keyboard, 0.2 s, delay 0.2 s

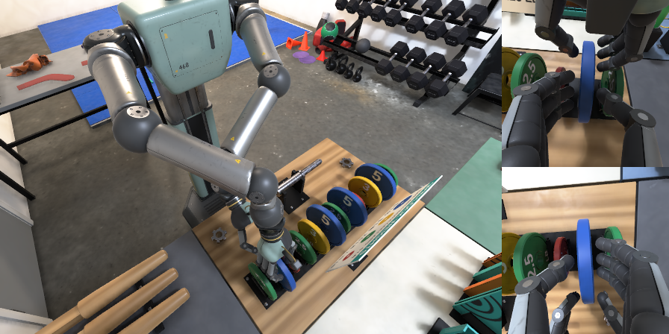R 48 710 222, 16 96 -21, -79 0 -62, 29, tips 0 -25 145, 23 23 146, 0 23 146, -23 23 146. L 5 722 280, 51 55 -66, -79 0 -61, 29, tips 0 24 145, 23 -23 147, 0 -23 147, -23 -23 147. Base. Camera 866, -4 77 64, 100 5 0

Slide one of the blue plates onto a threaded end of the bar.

R> d1 f4 x13 thumb 0 3 0 index 0 -3 0 middle 0 -3 0 ring 0 -3 0 L> d2 f2 s3 x16 thumb 0 -3 0 index 0 5 0 middle 0 5 0 ring 0 5 0
